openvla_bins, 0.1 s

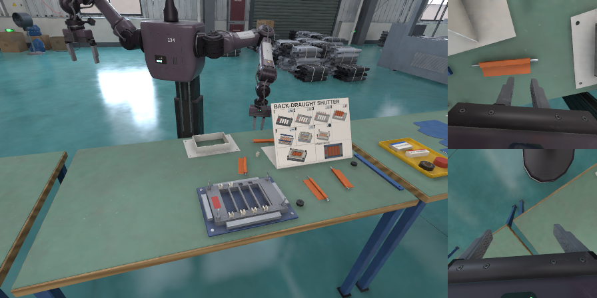R -622 -403 1033, -3 84 54, 97 16 -20, 110. L 184 -117 1244, -3 84 54, -100 -7 5, 29. Base. Camera 1449, 3 -84 -54

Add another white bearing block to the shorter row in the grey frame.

128 128 128 128 128 128 255 141 122 139 128 128 128 67 128 128 128
